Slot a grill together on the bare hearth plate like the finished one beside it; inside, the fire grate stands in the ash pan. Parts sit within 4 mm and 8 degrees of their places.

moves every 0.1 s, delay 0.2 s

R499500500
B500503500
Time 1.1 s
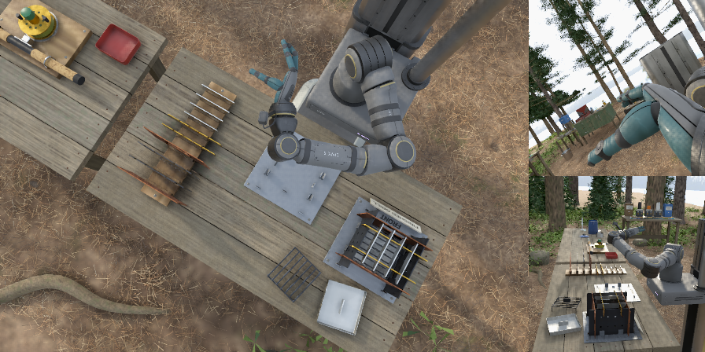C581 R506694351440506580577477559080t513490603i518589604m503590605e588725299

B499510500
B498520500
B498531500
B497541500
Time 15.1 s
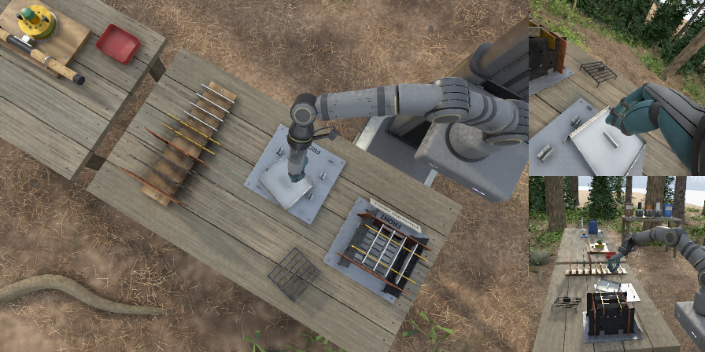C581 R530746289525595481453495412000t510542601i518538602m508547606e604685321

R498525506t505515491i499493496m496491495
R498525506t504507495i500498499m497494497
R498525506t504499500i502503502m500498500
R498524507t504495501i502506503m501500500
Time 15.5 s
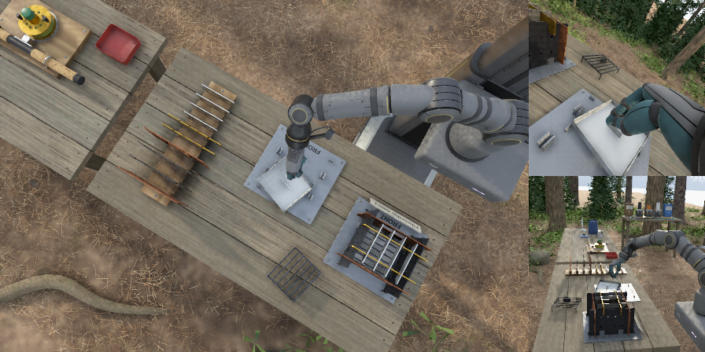C581 R529756292525595481453495412000t509542601i517538602m503546605e601690322

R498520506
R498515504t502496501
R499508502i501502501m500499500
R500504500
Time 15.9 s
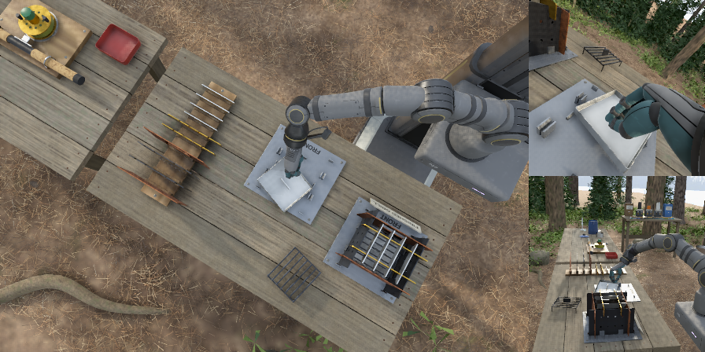C581 R528762294525595481453495412000t511538602i519543605m503546606e600693323

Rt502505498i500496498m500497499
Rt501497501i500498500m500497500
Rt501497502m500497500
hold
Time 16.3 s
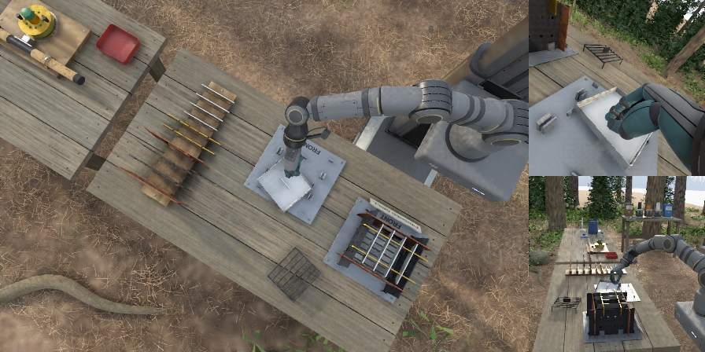C581 R528764294525595481453495412000t512537602i520543605m503545605e599695323

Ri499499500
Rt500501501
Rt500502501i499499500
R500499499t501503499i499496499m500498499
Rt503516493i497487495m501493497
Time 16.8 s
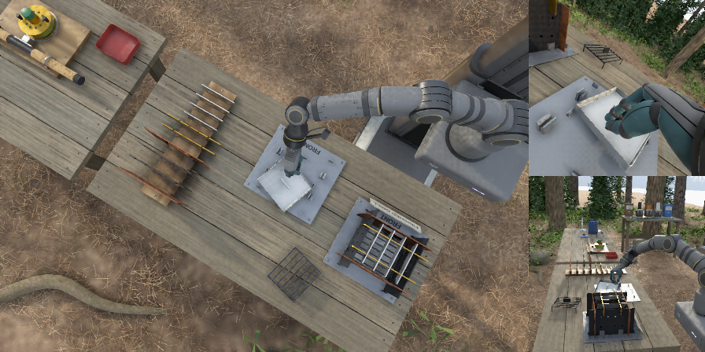C581 R528764294525595481453495412000t512534604i519543606m503542606e600695323

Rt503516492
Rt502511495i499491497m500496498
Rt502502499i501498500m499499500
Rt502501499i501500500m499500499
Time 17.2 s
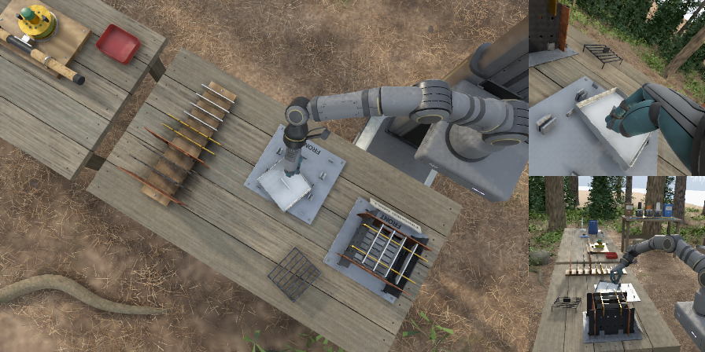C581 R528764294525595481453495412000t511536603i517540605m504541605e600695323

R500500499501501500500t501499500i500501501m500501500
R498500497501503501500t501494500i501506501m500507500
R495500494503507502500t501489500i501512501m500509499
R491501489504512503500t501488501i502514501m500513500
